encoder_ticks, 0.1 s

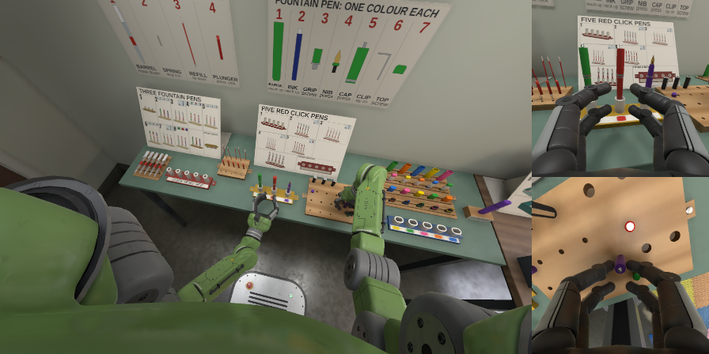R joints 7 -6 46 50 145 109 -109, 502 -247 32, 0 0 -100, -38 -92 0, 15, tips 19 -15 147, 18 16 146, -18 15 147, -18 -16 146. L joints -32 -17 -7 81 28 45 46, 457 80 64, 99 -15 -2, -15 -99 0, 25, tips 18 20 147, 18 -21 146, -18 -20 146, -18 21 147. Torso joints 805. Base. Camera 99 14 839, 51 11 -85, 22 -98 0
2123,1979,2574,2613,3696,3288,805,15,19,-15,147,18,16,146,-18,15,147,-18,-16,146,1681,1852,1968,2973,2365,2565,2568,25,18,20,147,18,-21,146,-18,-20,146,-18,21,147,805,0,0,2048

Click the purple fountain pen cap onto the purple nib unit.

2123,1979,2574,2613,3696,3287,805,0,19,-11,147,18,11,146,-18,11,147,-18,-12,146,1681,1852,1968,2973,2365,2565,2568,25,18,20,147,18,-21,146,-18,-20,147,-18,20,147,805,0,0,2048
